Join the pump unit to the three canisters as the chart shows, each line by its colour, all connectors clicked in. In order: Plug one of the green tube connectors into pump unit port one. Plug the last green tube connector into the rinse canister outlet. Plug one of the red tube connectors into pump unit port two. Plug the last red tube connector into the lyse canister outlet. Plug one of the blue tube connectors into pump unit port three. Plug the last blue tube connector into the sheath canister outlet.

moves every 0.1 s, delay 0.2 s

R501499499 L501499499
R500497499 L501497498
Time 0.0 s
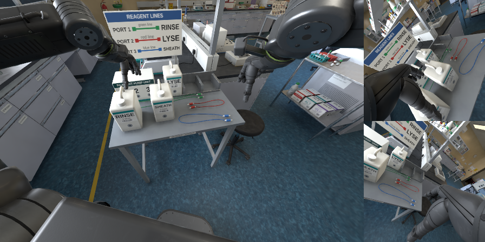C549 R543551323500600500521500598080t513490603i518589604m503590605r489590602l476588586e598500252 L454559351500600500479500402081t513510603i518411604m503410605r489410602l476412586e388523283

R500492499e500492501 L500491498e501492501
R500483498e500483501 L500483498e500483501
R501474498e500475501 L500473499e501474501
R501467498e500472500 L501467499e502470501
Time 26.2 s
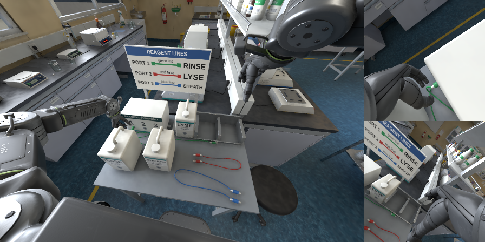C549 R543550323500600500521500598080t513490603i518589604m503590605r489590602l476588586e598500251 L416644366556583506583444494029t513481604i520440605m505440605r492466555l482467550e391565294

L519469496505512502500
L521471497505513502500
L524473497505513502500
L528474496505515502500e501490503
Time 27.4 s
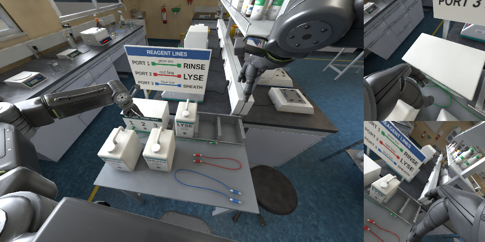C549 R543551323500600500521500598080t513490603i518589604m503590605r489590602l476588586e598500252 L446618362550586494568456441029t513481604i520440605m505440605r492466555l482467550e390557294

L568499484507525502500e528500525
L562504483507522503500
L558507482506521504500
L555510481507519504500
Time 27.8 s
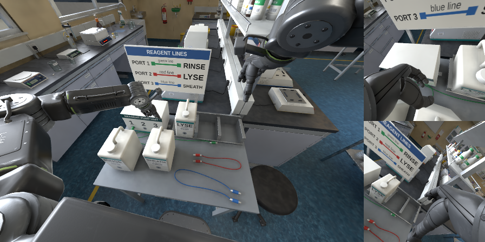C549 R543551323500600500521500598080t513490603i518589604m503590605r489590602l476588586e597500251 L470616357545589487547465419029t513481604i520440605m505440605r492466555l482467550e398557302

L553513480507518504500
L553517478507517505500e537510520
L553520478507517506500e541509520
L552523480508516507500e546511519
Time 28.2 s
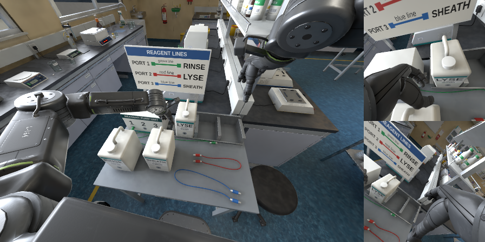C549 R543551323500600500521500598080t513490603i518589604m503590605r489590602l476588586e597500251 L488619351537592485529473408029t513481604i520440605m505440605r492466555l482467550e408559309

L551526482508515507500e549513517
L549529485508514506500
L547530489508513506500
L545532492507512506500
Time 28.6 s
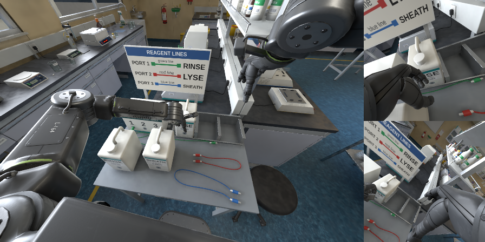C549 R543551323500600500521500598080t513490603i518589604m503590605r489590602l476588586e597500251 L505627345527595486513482402029t513481604i520440605m505440605r492466555l482467550e423563316

L543533496507511505500
L543536500507510505500e550521500
L543538504507509504500e551523496
L543540508507509504500e552524492
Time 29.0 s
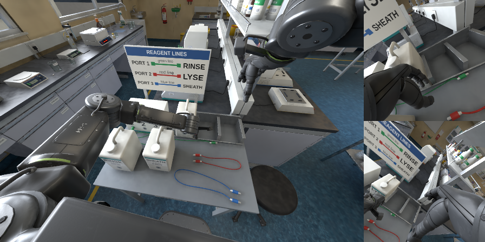C549 R543551323500600500521500598080t513490603i518589604m503590605r489590602l476588586e597500251 L520637342519598491500490400029t513481604i520440605m505440605r492466555l482467550e439569318

L541541511507508504500e553524488
L537538513506507504500
L531532513505506503500
L519520509
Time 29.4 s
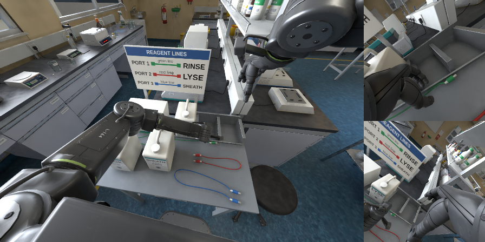C549 R543551323500600500521500598080t513490603i518589604m503590605r489590602l476588586e597500251 L534651344513599496490497401029t513481604i520440605m505440605r492466555l482467550e455577316

L509510505
L501503502
L499500501501500499500
L498499500
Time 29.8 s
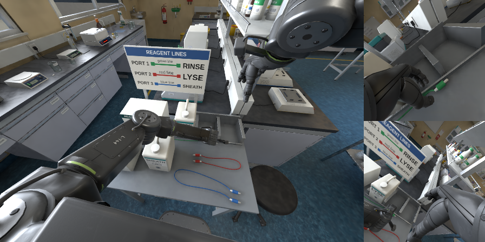C549 R543551323500600500521500598080t513490603i518589604m503590605r489590602l476588586e597500251 L542659348510600499484501401029t513481604i520440605m505440605r492466555l482467550e466582312

hold
hold
L505503499501500501500
L511507498501500503500
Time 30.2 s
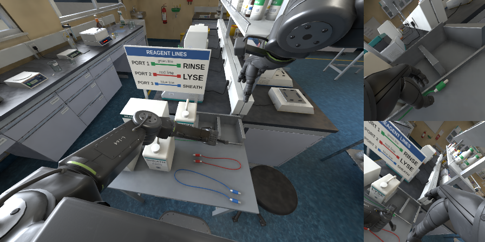C549 R543551323500600500521500598080t513490603i518589604m503590605r489590602l476588586e597500251 L542659348510599500484501401029t513481604i520440605m505440605r492466555l482467550e467582312

L515513497501500503500e524517485
L514516497501499503500e522522481
L509516497e515522483
L503513497e509517487
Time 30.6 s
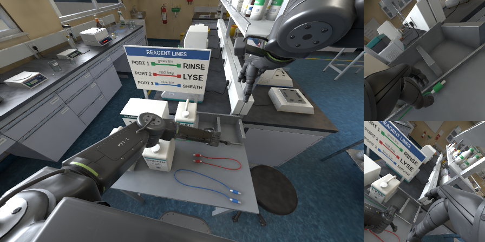C549 R543551323500600500521500598080t513490603i518589604m503590605r489590602l476588586e597500251 L545661348508600500484502401029t513481604i520440605m505440605r492466555l482467550e471584310

L499509496501500500500e503513492
L498506495e500511494
L498505493e498510495
L497506491e498511495
